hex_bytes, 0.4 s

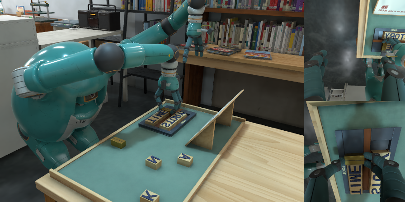R 71 460 1012, -1 100 -1, 83 1 -55, 42, tips 0 -30 145, 12 30 146, -12 30 146. L 185 269 1158, 0 100 0, -55 0 -83, 126, tips 0 75 145, 12 -74 147, -12 -74 147. Base. Camera 1242, 1 39 92, 100 -1 0

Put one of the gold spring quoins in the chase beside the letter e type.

7F67FA814800800800C5A8006F884B8008BF8338008B6831800800800800800800000800800800800800800800800800800800800
